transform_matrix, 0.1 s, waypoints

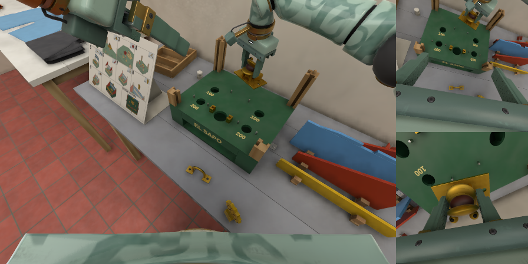R 608 -177 251, 13 -10 -99, 84 54 5, 47. L 394 71 445, 51 -53 -68, -63 -76 12, 110. Base. Head 0 54. Camera 117 0 571, 58 0 -81, 0 -100 0
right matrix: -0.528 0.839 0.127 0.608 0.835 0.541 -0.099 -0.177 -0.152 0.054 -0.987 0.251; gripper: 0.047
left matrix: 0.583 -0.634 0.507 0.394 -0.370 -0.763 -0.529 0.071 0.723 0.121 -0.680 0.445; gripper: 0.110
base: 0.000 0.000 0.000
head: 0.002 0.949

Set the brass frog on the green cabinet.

right matrix: -0.746 0.648 0.154 0.614 0.636 0.761 -0.125 -0.163 -0.198 0.004 -0.980 0.176; gripper: 0.037
left matrix: 0.582 -0.635 0.508 0.393 -0.370 -0.763 -0.530 0.071 0.724 0.121 -0.679 0.446
base: 0.000 -0.001 0.001
head: -0.011 0.947
